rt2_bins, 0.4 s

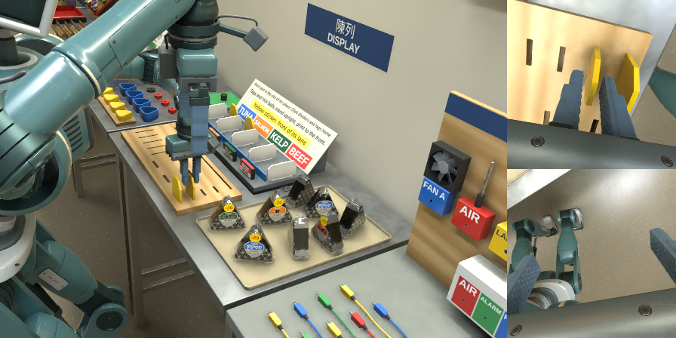R 324 -331 412, 0 0 -100, 0 -100 0, 110. L 380 83 68, 0 0 -100, -96 -26 0, 18. Base. Camera 229 -979 725, 24 83 -50, 97 -25 7

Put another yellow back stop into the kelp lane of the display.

0 128 128 128 128 128 128 0 128 128 125 128 128 128 255 128 128 128
